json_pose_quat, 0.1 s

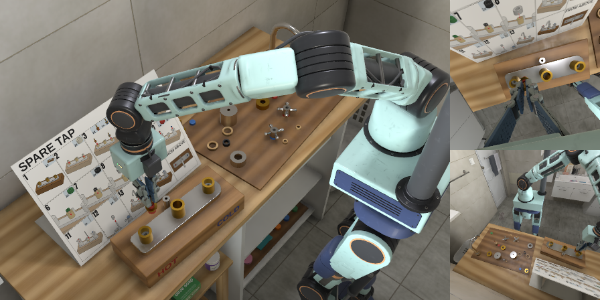R 394 445 193, 0 -1 -100, -14 -99 1, 6. Base. Camera -144 858 1126, 40 -51 -76, -79 -61 -1
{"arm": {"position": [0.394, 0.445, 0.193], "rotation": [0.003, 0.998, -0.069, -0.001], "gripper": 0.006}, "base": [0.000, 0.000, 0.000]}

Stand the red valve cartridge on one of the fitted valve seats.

{"arm": {"position": [0.387, 0.478, 0.184], "rotation": [-0.001, 0.998, -0.068, 0.000], "gripper": 0.000}}
